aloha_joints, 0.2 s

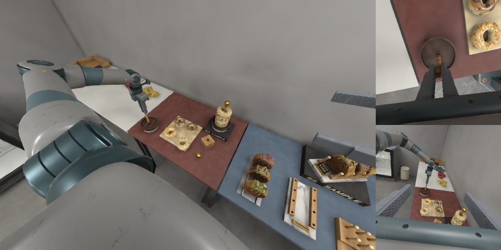R joints 53 41 -18 136 -75 66 -8, 431 -61 624, 8 96 -28, 99 -5 12, 128. L joints 11 88 -35 90 -92 65 3, 410 698 178, 0 0 -100, 4 -100 0, 14. Torso joints 889. Base. Camera 112 50 809, 48 41 -77, 64 -77 0
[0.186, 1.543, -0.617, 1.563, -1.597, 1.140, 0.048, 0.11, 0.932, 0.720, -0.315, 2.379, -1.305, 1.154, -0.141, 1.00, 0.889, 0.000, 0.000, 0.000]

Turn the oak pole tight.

[0.179, 1.544, -0.623, 1.560, -1.590, 1.116, -0.560, 0.00, 0.934, 0.718, -0.316, 2.378, -1.306, 1.155, -0.139, 1.00, 0.889, 0.000, 0.000, 0.000]
